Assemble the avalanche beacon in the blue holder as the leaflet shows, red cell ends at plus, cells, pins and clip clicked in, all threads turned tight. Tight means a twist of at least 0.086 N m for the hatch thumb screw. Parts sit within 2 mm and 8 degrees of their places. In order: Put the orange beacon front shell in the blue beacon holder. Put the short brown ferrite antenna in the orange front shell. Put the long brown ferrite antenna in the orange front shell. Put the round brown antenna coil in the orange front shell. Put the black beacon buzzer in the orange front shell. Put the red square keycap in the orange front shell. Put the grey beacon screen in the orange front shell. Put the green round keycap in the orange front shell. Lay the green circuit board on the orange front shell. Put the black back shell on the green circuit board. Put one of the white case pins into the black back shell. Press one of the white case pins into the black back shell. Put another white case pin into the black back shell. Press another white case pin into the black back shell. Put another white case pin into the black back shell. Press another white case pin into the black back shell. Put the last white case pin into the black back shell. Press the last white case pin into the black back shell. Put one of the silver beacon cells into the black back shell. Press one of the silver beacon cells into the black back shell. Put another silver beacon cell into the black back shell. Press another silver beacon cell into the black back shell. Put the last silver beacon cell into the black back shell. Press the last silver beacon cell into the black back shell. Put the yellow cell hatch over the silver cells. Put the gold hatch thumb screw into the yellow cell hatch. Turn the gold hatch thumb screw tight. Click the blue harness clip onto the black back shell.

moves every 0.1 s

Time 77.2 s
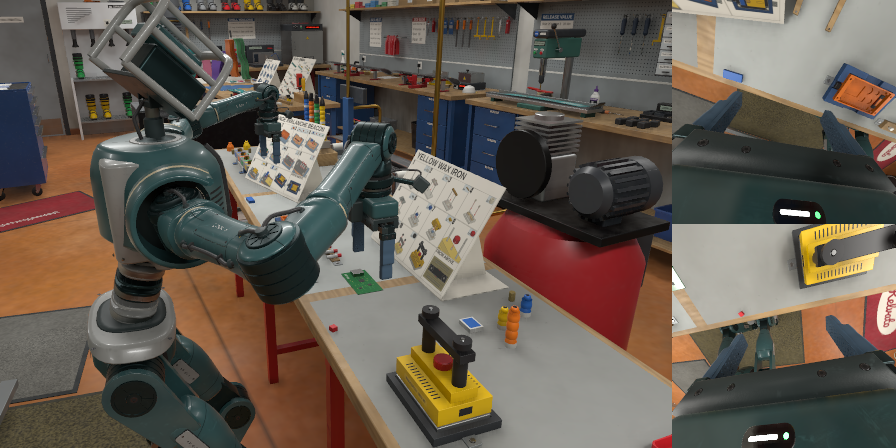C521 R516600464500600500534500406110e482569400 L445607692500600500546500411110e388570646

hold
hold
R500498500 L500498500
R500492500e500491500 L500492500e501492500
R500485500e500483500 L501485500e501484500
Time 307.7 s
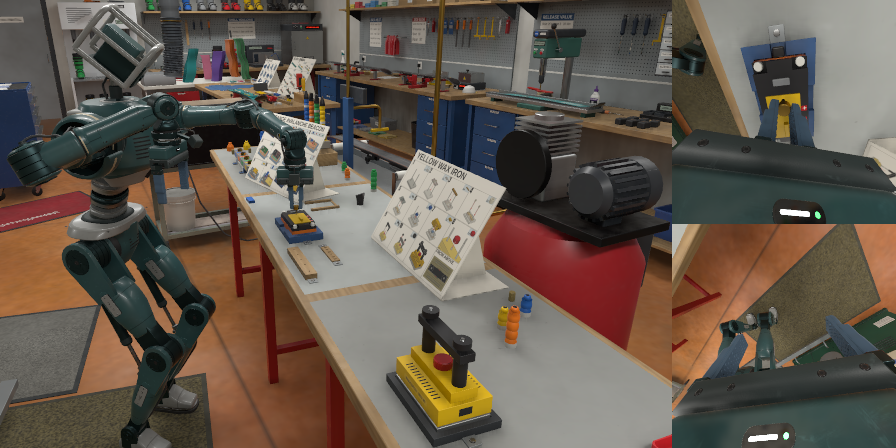C521 R399600565500600500482500402110e338569528 L469635644500600500600500499017e425572705

hold
hold
hold
hold
L500500499
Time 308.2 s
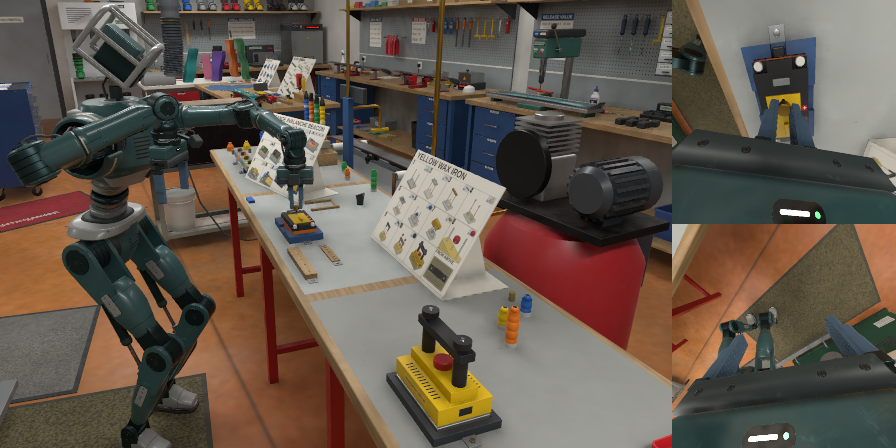C521 R399600565500600500482500402110e338569528 L469635644500600500600500499017e425572705

hold
hold
hold
hold
hold
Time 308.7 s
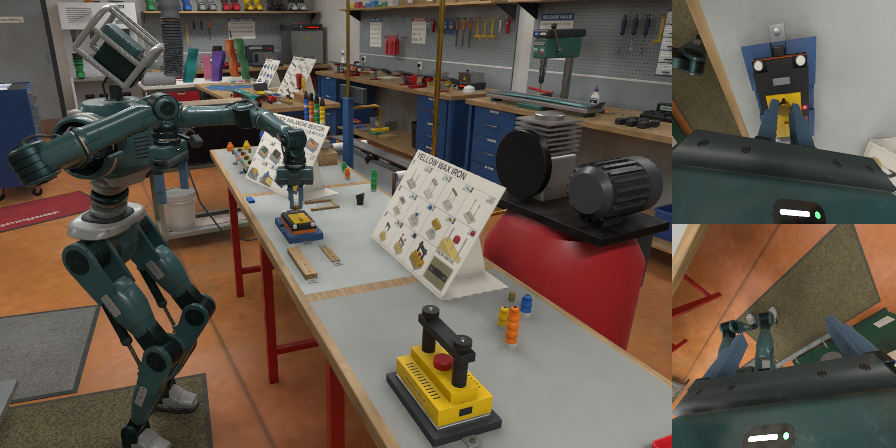C521 R399600565500600500482500402110e338569528 L469635644500600500600500499017e425572704

hold
L500502501500500501500
L500505502500500502500
L499507501500500502500
L499508500
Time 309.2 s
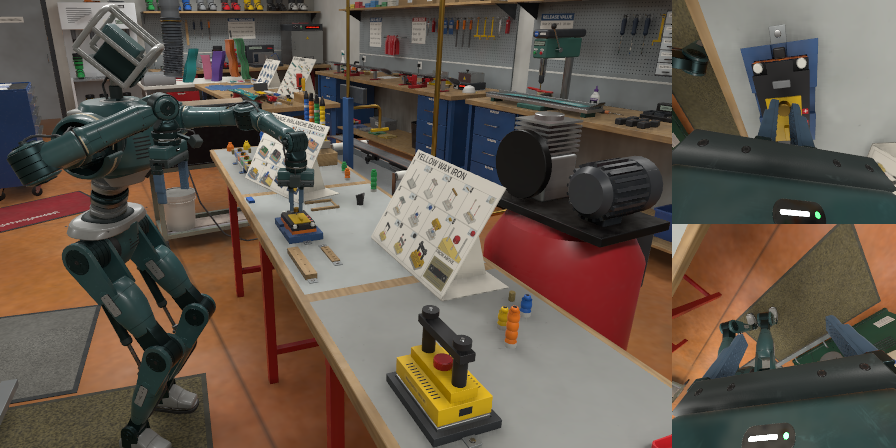C521 R399600565500600500482500402110e338569528 L469637644498600500600502500017e425573704

L500507500
L500505500
hold
hold
L500501500500516500500
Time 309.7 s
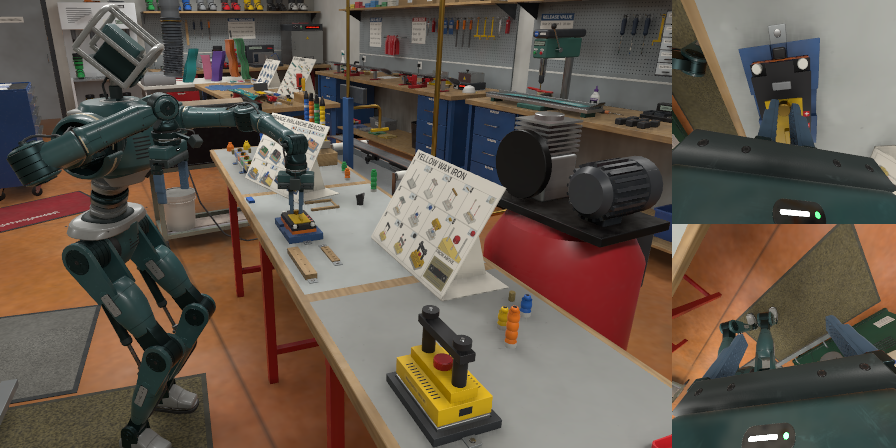C521 R399600565500600500482500402110e338569528 L469639644498600500600502496017e425574704

L500500500500533500500
L500500500500546500500
L500500500500553500500
L500500500500557500500
L500500500500558499500
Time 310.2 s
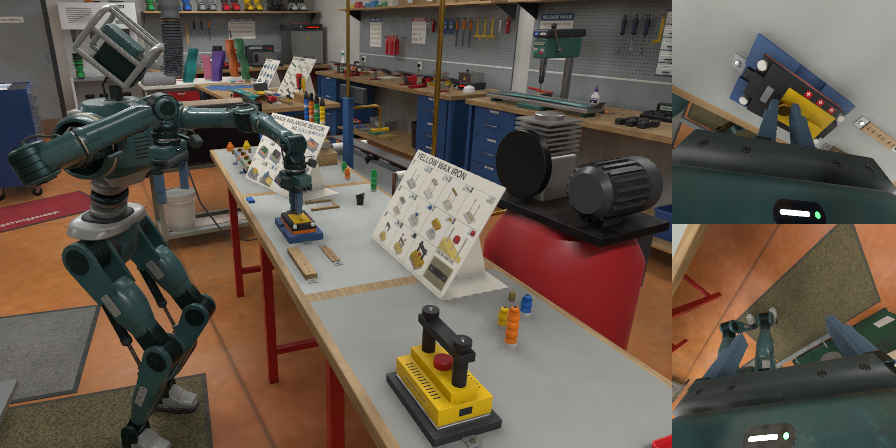C521 R399600565500600500482500402110e338569528 L469639644500600502556502417017e425575704

L500500500500558499500
L500500500500557500500
L500500500500557500500
L500500500500557500500
L500500500500558500500
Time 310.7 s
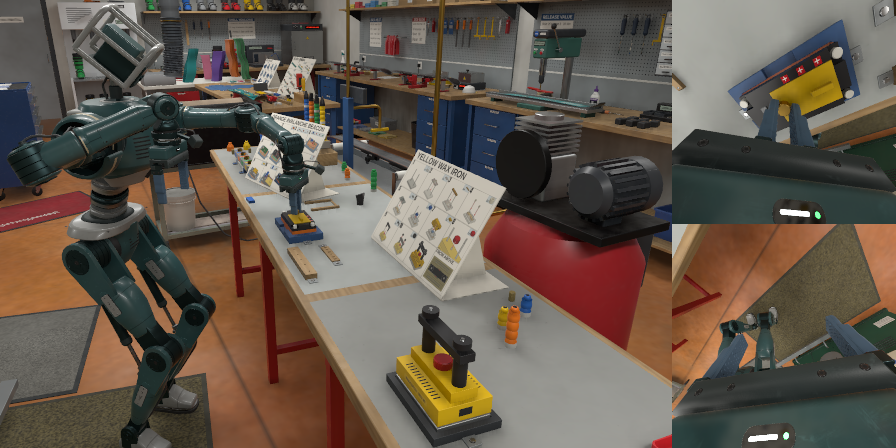C521 R399600565500600500482500402110e338569528 L469639644503600501451502413017e425576706

L500500500500557500500
L500500500500557500500
L500500500500557500500
L501500500500557500500
L501500500500557500500
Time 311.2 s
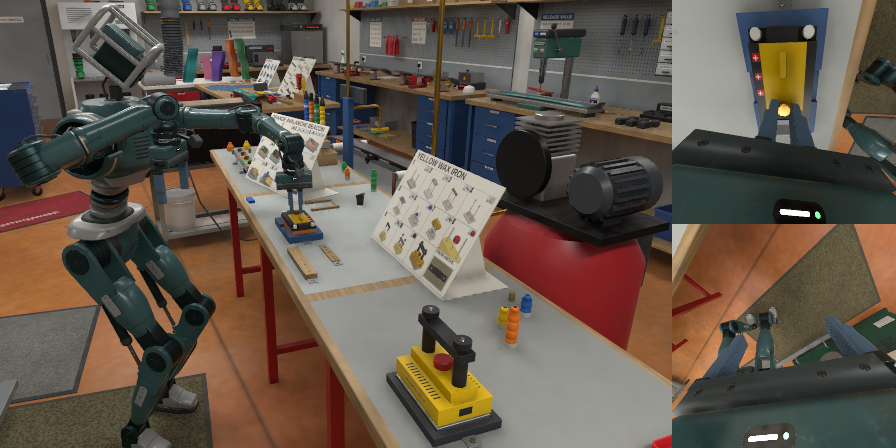C521 R399600565500600500482500402110e338569528 L469639644503600497400503503017e426577708

L500500500500557500500
L500500500500558500500
L500500500500558500500
L500500500500558500500
L500500500500558500500
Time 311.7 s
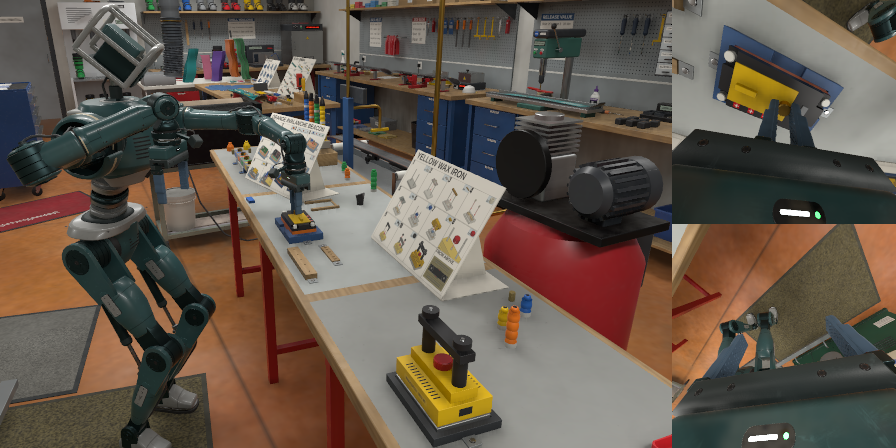C521 R399600565500600500482500402110e338569528 L469639644500600496457504590017e426578708

L500500500500558500500
L500500499500558500500
L500500499500556500500
L500500500499549500500
L500500500499539500500
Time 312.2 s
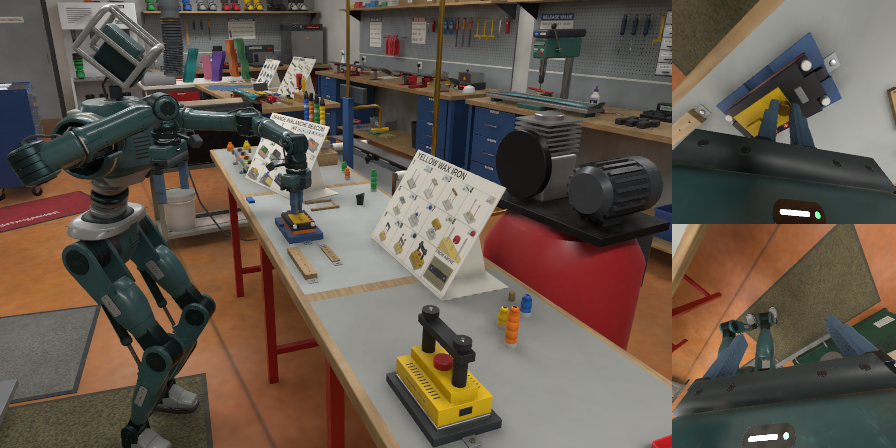C521 R399600565500600500482500402110e338569528 L469639644498600497553504585017e426579706

L500500500500522500500
L500500500500508500500
hold
hold
L500500500500500500510
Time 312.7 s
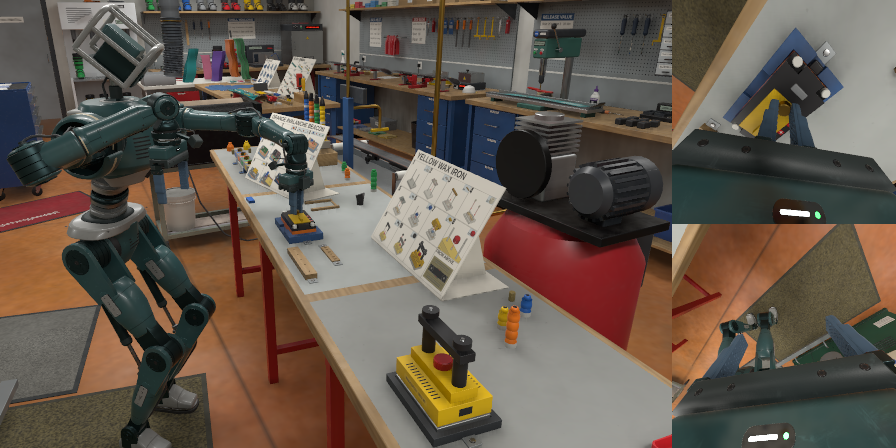C521 R399600565500600500482500402110e338569528 L469639644498600498564503577017e425579706

L500500500500500500508
hold
hold
L500500499500492500500
L500500500500478500500
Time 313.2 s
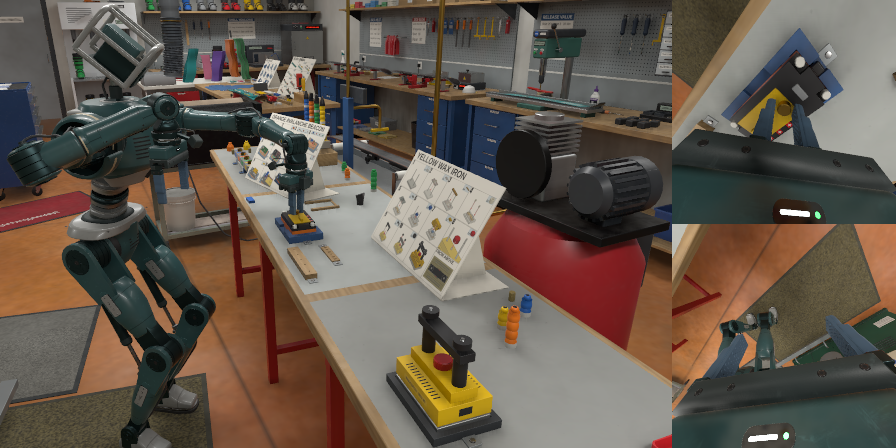C521 R399600565500600500482500402110e338569528 L469639644498600498556503582025e425579706

L500500500500464500500
L501500500499453500500
L501500500499448500500
L500500501500446500500e501495504
L500500500500446500500
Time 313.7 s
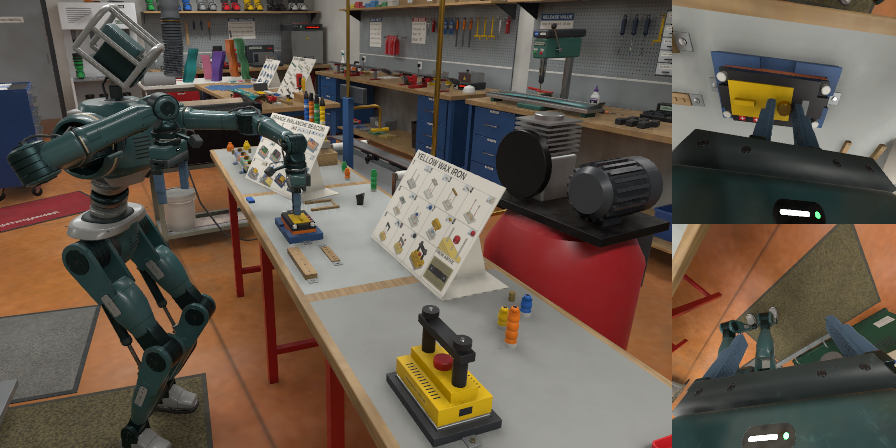C521 R399600565500600500482500402110e338569528 L469639644500600496468504595025e426579708

L500499500500447500500
L500500500500447500500
L500500501500446500500
L500500500500446500500
L500500500500446500500
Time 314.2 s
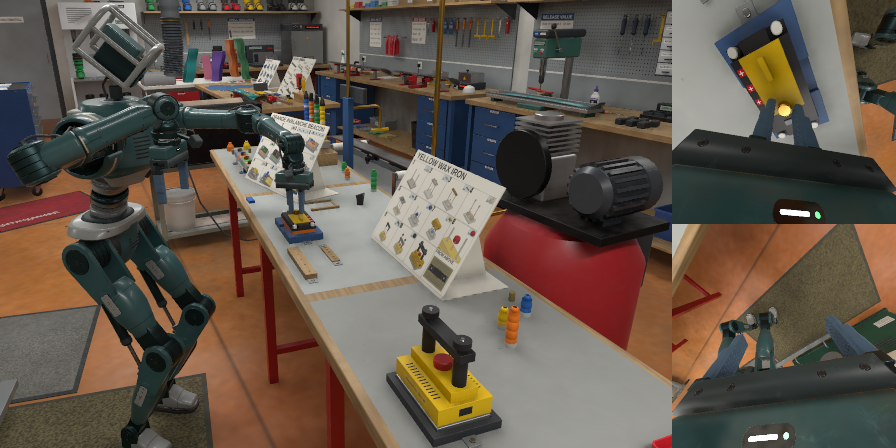C521 R399600565500600500482500402110e338569528 L469639644503600497402504522025e426577709

L499500500500446500500
L499500500499446500500
L500500500499446500500
L500500500500446500500e499495495
L500500500500446500500
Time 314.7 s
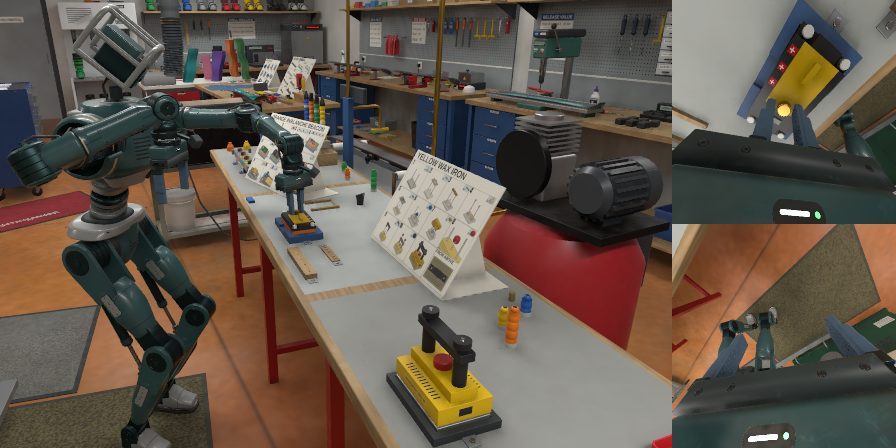C521 R399600565500600500482500402110e338569528 L469639644504600500431503428025e426576707

L500500500500446500500
L500499500500446501500
L500500500500446501500
L500500499500446500500
L500500500500446500500
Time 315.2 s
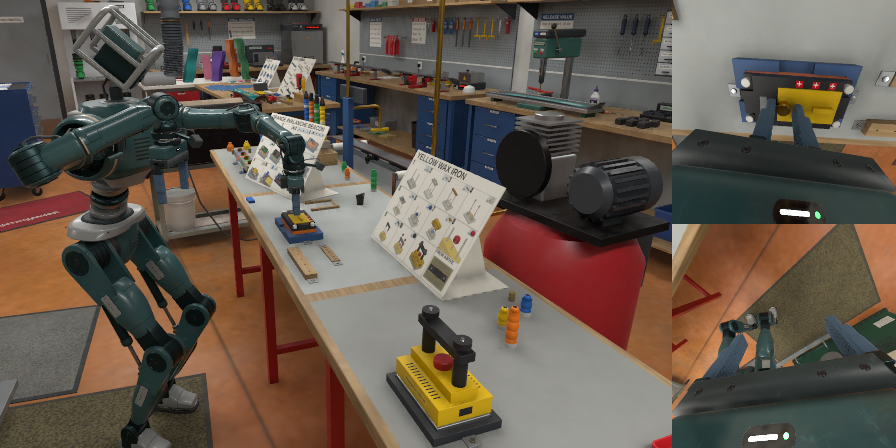C521 R399600565500600500482500402110e338569528 L469639644501600502527501404025e425575704

L500500500500446500500
L500500500501446500500
L500500500501446500500
L500500500500447500500
L500500500499446500500
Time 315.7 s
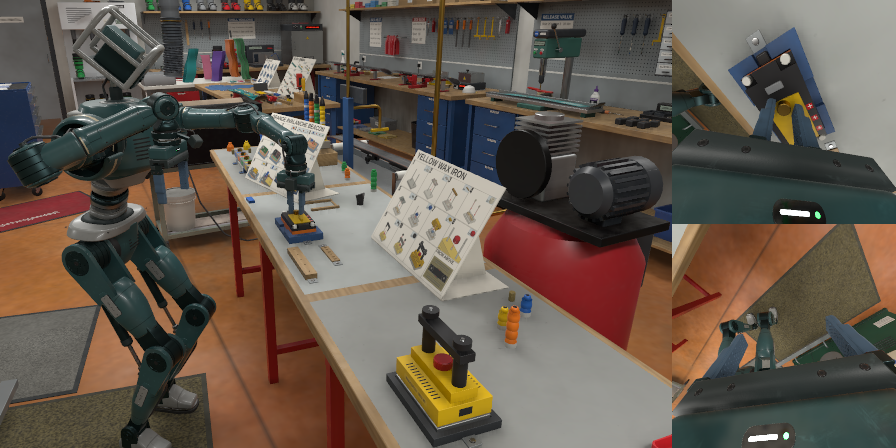C521 R399600565500600500482500402110e338569528 L469639644498600501596502473025e425575703

L500500500500446500500
L500500500500453500500
L500500500500464500500
L500500500500472501476e499489497
L500500500500483500500e499484495
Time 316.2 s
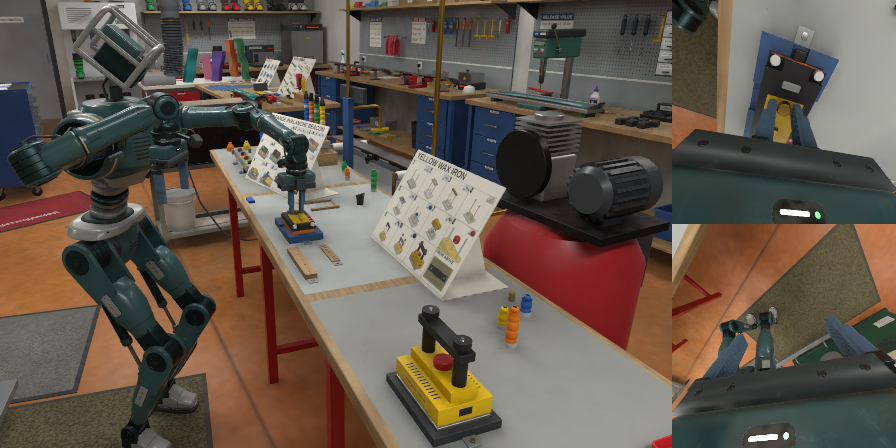C521 R400600565500600500482500402110e338569528 L469639644497600499590503544018e425573703

L500500500500494500500
hold
L500500500500501500500
L499500500500512500500
L500500500500527500500
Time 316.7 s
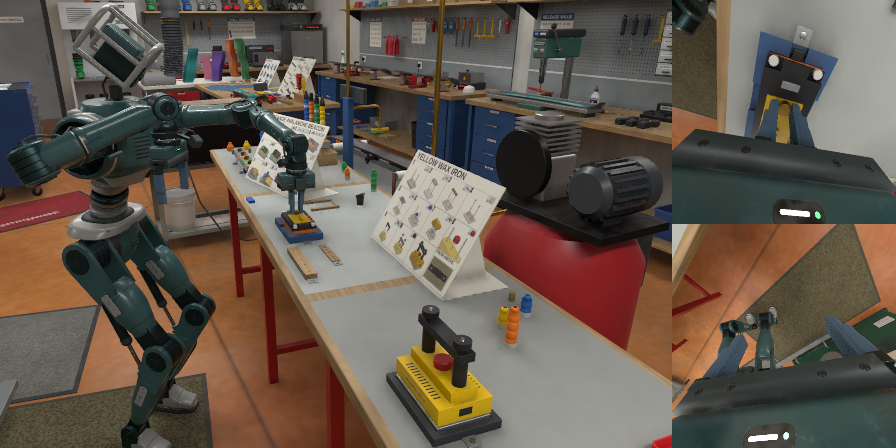C521 R399600565500600500482500402110e338569528 L469639644498600499594502534017e425571703

L500500500500540500500
L500500500500549500500
L500500500500552500500
L500500500500554500500
L500500500500554500500
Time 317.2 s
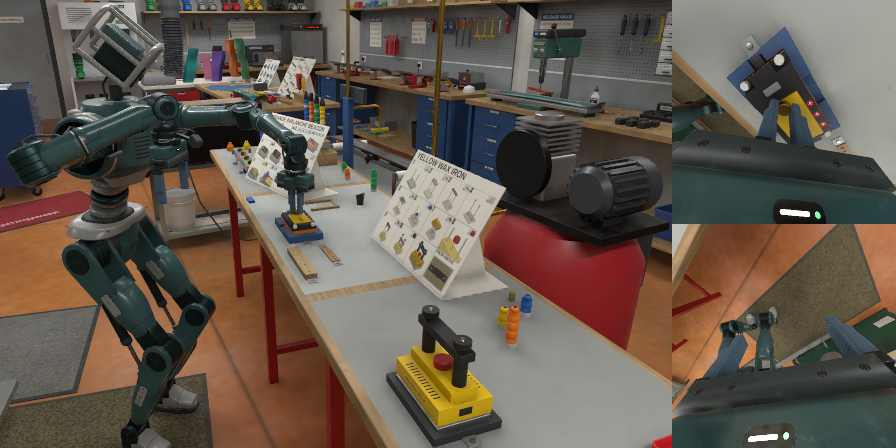C521 R399600565500600500482500402110e338569528 L469639644499600502583502444017e425572703

L500500500500554500500
L500500500500555500500
L500500500500554500500
L500500500500554500500
L500500500500554500500
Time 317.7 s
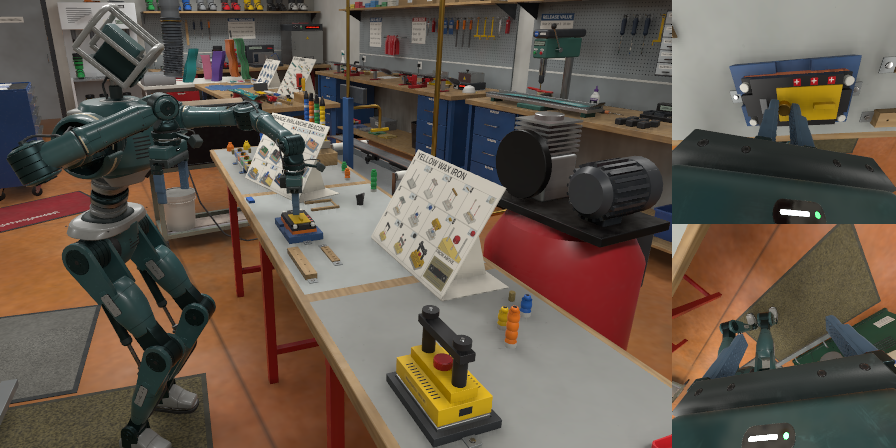C521 R399600565500600500482500402110e338569528 L469639644502600502494502400017e425573704

L500500500500553500500
L500500500500553500500
L500500500500553500500
L500500500500554500500
L500500500500554500500
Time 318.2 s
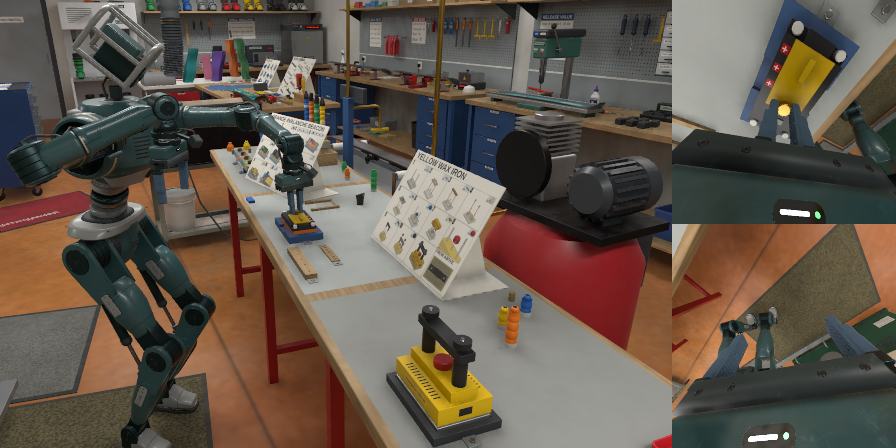C521 R399600565500600500482500402110e338569528 L469639644504600499411503454017e426574707

L500500500500554500500
L500500499500554500500
L500500499500555500500
L500500500500555500500
L500500500500554500500
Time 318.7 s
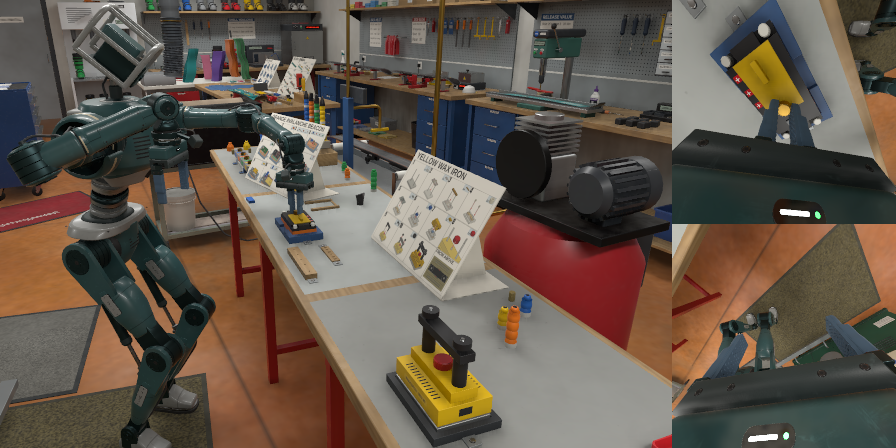C521 R399600565500600500482500402110e338569528 L469639644502600496415504552017e426576708

L500500500500553500500
L500500500500554500500
L500500500500554500500
L500500500499554500500
L500500499500554500500
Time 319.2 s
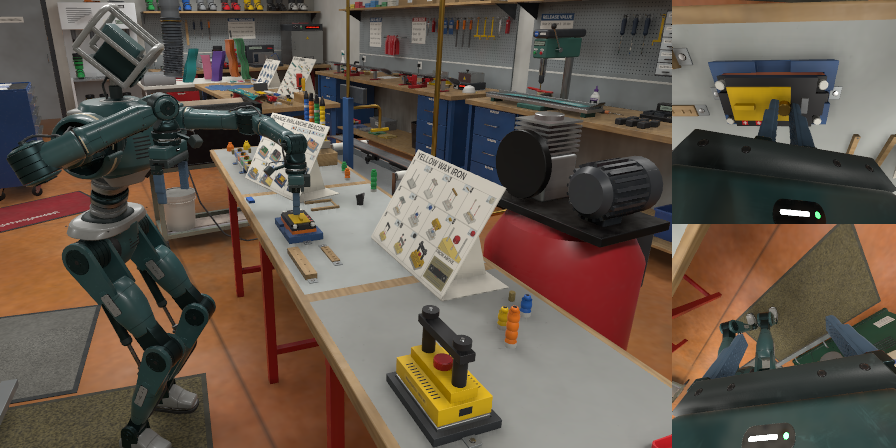C521 R399600565500600500482500402110e338569528 L469639644499600496500504600017e426578708

L500500499500553500500
L500500500499548500500
L500500500499539500500
L500500500500524500500
L500500500500509500500
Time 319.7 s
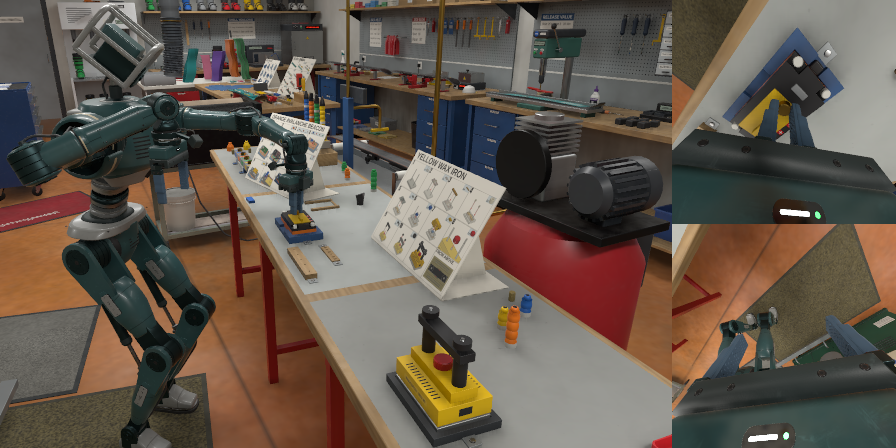C521 R399600565500600500482500402110e338569528 L469639644498600498564503577017e425579706

hold
hold
L500500500500500500510
L500500500500500500508
hold
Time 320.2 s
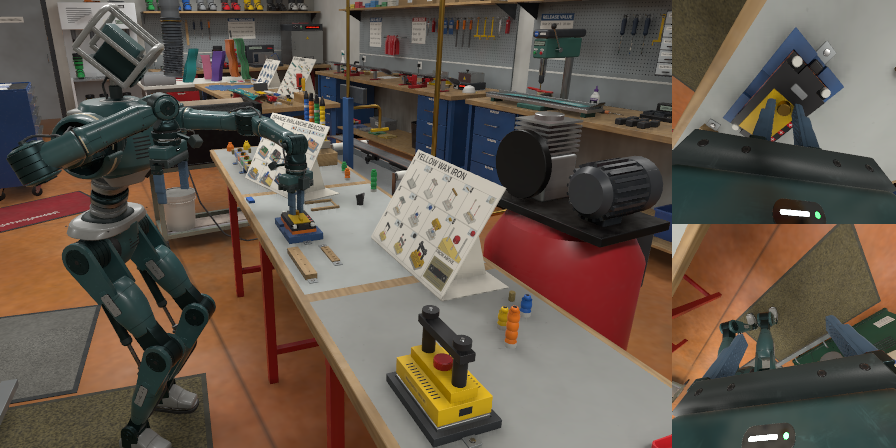C521 R399600565500600500482500402110e338569528 L469639644498600498564503577025e425579706

hold
L500500500500494501500
L501500500500480500500
L500500500500467500500e501495504
L500500500500456500500
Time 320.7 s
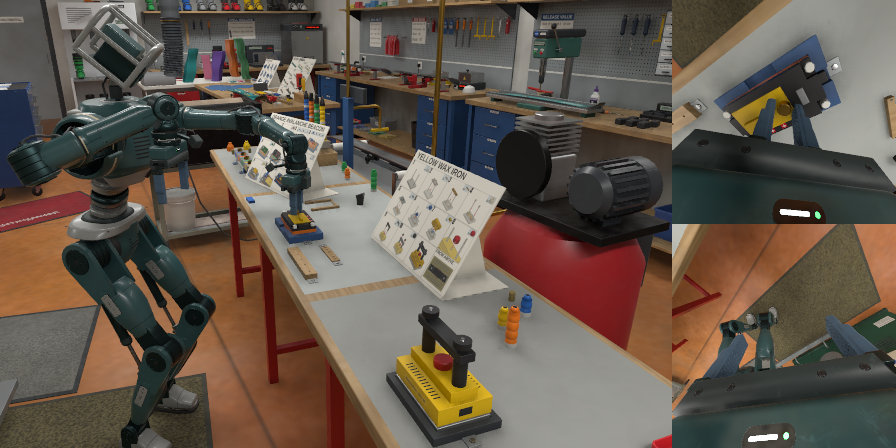C521 R399600565500600500482500402110e338569528 L469639644498600497532503595025e426578706

L500500500500448500500
L500500500500446500500
L500500501500446500500
L500500500499447500500
L500500500499446500500
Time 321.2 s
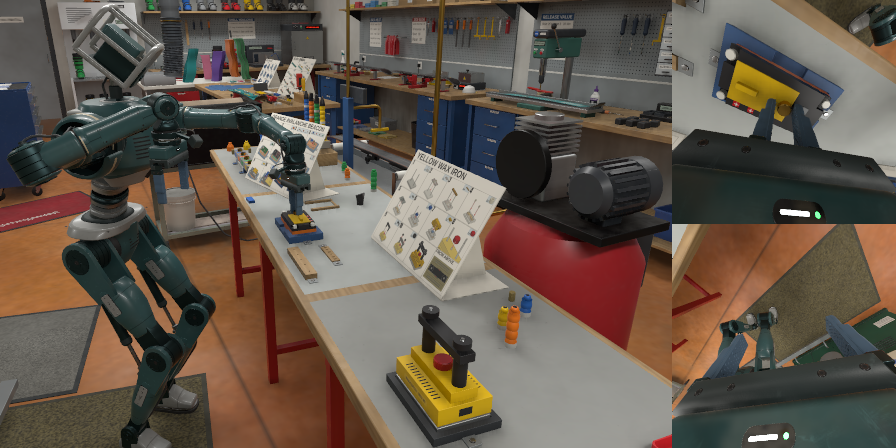C521 R399600565500600500482500402110e338569528 L469639644501600495436504577025e426577708

L500500500500445500500
L500500500500446500500
L500500500500446500500
L500500500500446500500
L500500500500447500500e499494497
